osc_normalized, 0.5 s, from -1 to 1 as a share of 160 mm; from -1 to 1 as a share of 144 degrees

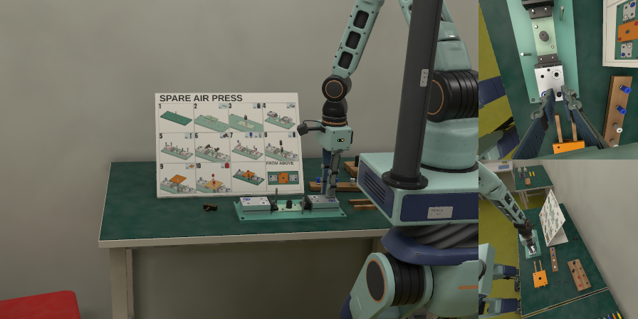R 324 155 59, 0 0 -100, 99 14 0, 16. Base. Camera -1107 630 649, 93 -15 -33, -15 -99 3

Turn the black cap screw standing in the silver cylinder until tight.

[0.003, -0.005, -0.010, -0.001, 0.000, 0.438, 0.76, 0.000, 0.000, 0.000]
